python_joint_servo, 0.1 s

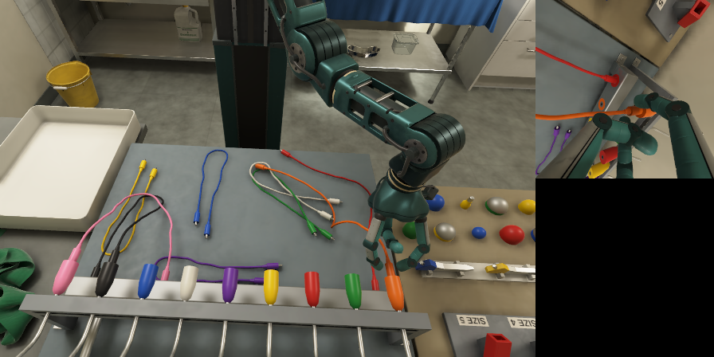R joints -35 43 53 2 -99 36, 587 298 996, 59 0 -81, 81 0 59, 35, tips 0 30 107, 21 12 152, -21 12 152. Torso joints 824. Base. Camera 820 68 1526, -61 0 -79, -3 100 3
arm.servo_j([-0.611, 0.744, 0.933, 0.037, -1.732, 0.621])
arm.gripper.move(0.035)
arm.move_thumb(0.000, 0.030, 0.107)
arm.move_index(0.021, 0.012, 0.152)
arm.move_middle(-0.021, 0.012, 0.152)
torso.move(0.824)
base.move(0.000, 0.000, 0.000)

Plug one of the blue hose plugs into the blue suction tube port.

arm.servo_j([-0.611, 0.629, 1.202, 0.026, -1.860, 0.623])
arm.move_index(0.020, 0.012, 0.151)
